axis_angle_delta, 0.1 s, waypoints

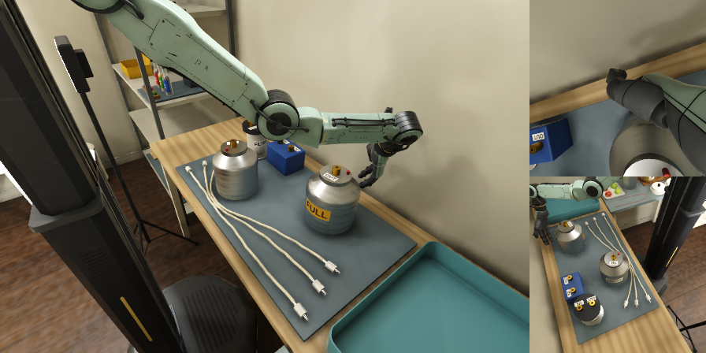R 664 -120 185, -35 77 -53, 59 -27 -77, 28, tips 67 106 85, 30 144 141, 5 163 139, -17 138 142. Base. Camera 36 -621 712, 39 69 -61, 86 -51 -2

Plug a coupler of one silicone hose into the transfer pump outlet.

position: -5.9 -7.1 -2.8; rotation: -0.36 -0.15 0.92 6.6; gripper: 2.8; thumb: 0.1 0.0 0.0; middle: 0.0 0.0 -0.1; ring: 0.0 0.0 0.0
base: 0.0 0.0 0.0
